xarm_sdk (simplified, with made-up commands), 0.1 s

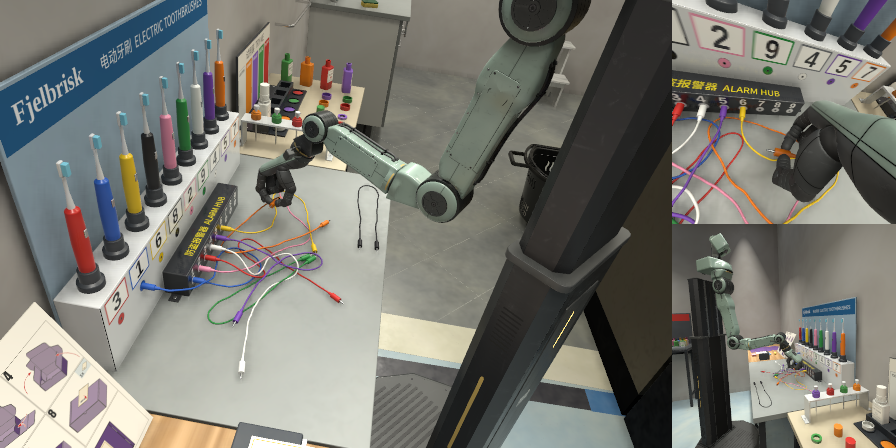R 542 168 75, -23 17 -96, 96 19 -20, 0, tips 22 41 128, 25 67 130, 8 54 75, -13 51 67. Base. Camera -314 815 844, 55 -58 -60, -66 -75 11
arm.set_servo_cartesian([541.9, 168.4, 74.6, -168.1, -11.8, 98.5])
arm.set_gripper_position(0)
arm.move_thumb(22.3, 41.5, 128.3)
arm.move_index(25.3, 67.2, 130.4)
arm.move_middle(8.2, 54.1, 75.5)
arm.move_ring(-13.5, 51.4, 67.4)
base.move(0.0, 0.0, 0.0)

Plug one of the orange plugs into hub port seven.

arm.set_servo_cartesian([547.0, 181.0, 74.3, -167.1, -11.4, 83.8])
arm.move_thumb(23.4, 51.6, 123.4)
arm.move_index(26.7, 57.9, 125.4)
arm.move_middle(8.2, 53.4, 75.8)
arm.move_ring(-13.5, 51.0, 67.4)
base.move(-0.1, 0.0, 0.0)
